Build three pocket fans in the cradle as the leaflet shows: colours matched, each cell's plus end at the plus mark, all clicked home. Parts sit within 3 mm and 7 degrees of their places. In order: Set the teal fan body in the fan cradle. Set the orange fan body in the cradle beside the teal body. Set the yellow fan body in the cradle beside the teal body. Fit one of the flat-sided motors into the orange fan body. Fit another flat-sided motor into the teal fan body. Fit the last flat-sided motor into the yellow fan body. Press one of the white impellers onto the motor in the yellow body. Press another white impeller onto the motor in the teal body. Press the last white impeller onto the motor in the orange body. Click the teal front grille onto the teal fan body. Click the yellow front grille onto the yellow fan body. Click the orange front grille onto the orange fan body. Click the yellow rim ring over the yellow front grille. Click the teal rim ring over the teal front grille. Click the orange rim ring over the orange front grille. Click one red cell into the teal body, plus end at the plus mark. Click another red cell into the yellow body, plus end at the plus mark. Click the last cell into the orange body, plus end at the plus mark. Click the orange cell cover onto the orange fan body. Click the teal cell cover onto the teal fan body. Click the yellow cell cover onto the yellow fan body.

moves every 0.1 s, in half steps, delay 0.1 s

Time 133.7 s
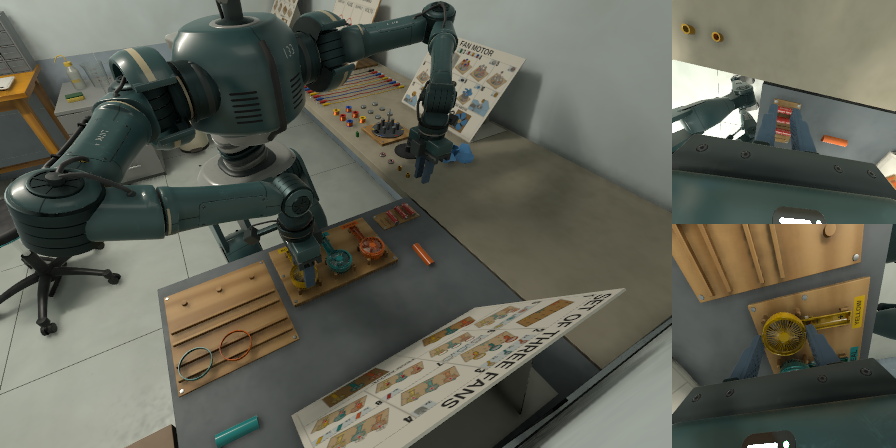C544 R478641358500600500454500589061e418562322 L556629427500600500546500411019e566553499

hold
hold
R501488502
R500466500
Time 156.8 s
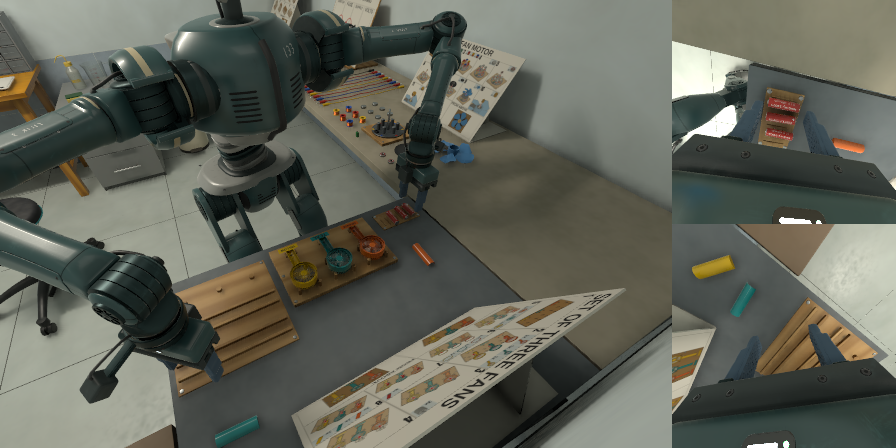C544 R441628302500600500403500525067e372560329 L549644419500600500546500411058e569556484

L499522503e501522502
R500500500e502496499 L498522501
Re500486500 L500518500e501516502
L502510499e501510502
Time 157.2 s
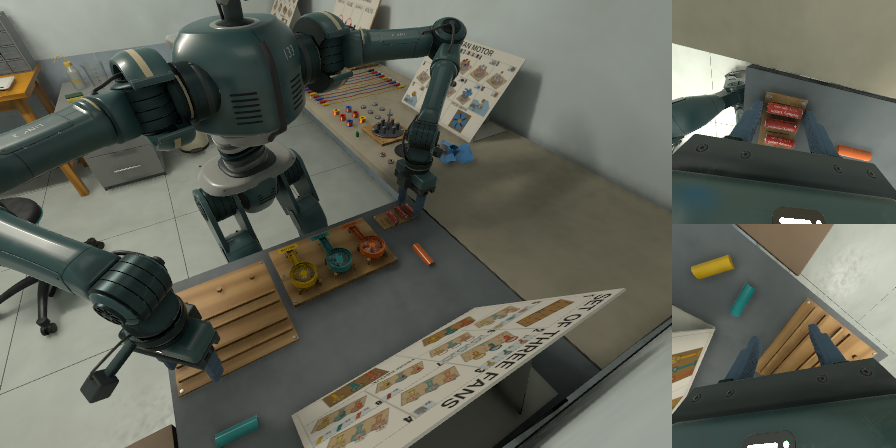C544 R441628302500600500403500525067e373559329 L548649419500600500546500411058e570560483

L501508502
hold
L499502498
hold
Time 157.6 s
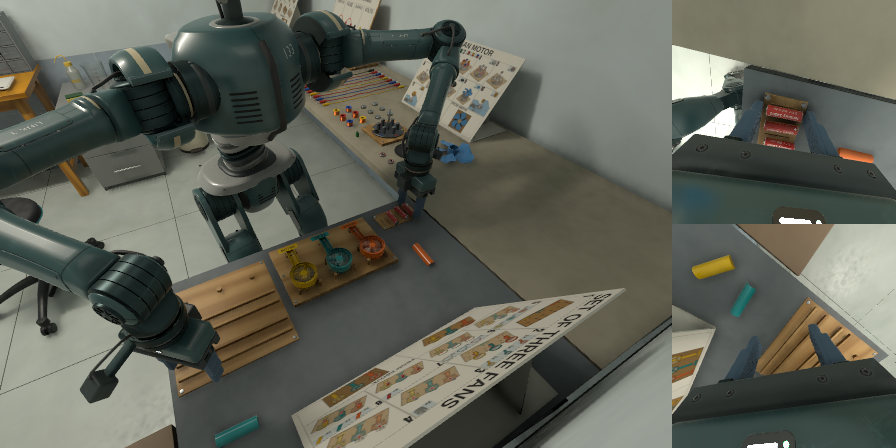C544 R441628302500600500403500525067e373559329 L548650420500600500546500411058e570561483

L500500500
hold
L500500500500500500460
L500500500500500500460
L500500500500500500460
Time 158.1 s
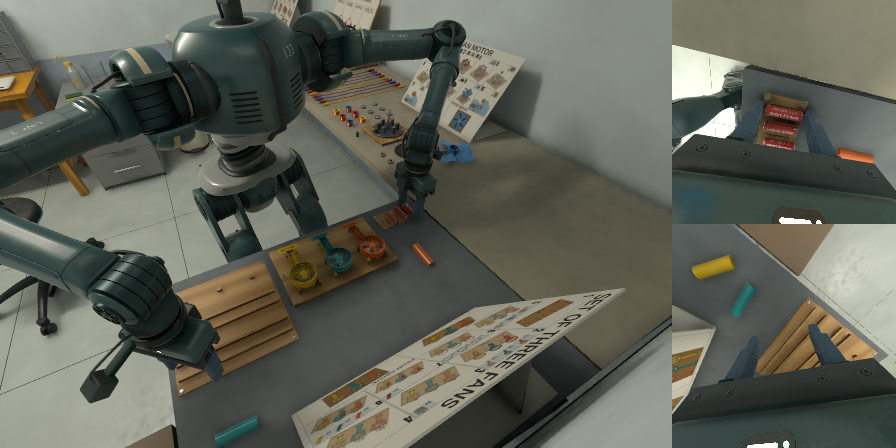C544 R441628302500600500403500525067e373559329 L548650419500600500546500411050e570561483

L500500500500500500490
L500496500500500500490
L500476500500500500490
L492458496
